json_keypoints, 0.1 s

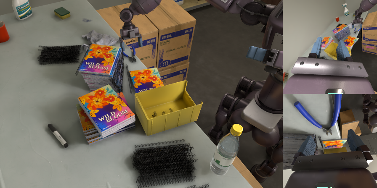R 484 -723 64, 17 37 -91, -91 42 0, 94. L 552 -79 401, 30 -95 1, -76 -25 -59, 44. Camera 1334 124 939, -51 -46 -73, -68 73 1
{"right": {"points": [463.5, -767.3, 173.8, 536.0, -747.0, 64.4, 432.8, -699.1, 64.1]}, "left": {"points": [515.8, 35.2, 399.0, 527.8, -87.3, 381.5, 577.0, -71.0, 419.8]}}

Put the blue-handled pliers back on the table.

{"right": {"points": [453.1, -746.5, 215.8, 522.2, -736.8, 102.8, 421.3, -683.7, 103.2]}, "left": {"points": [515.9, 35.4, 398.7, 527.9, -87.1, 381.2, 577.2, -70.8, 419.4]}}
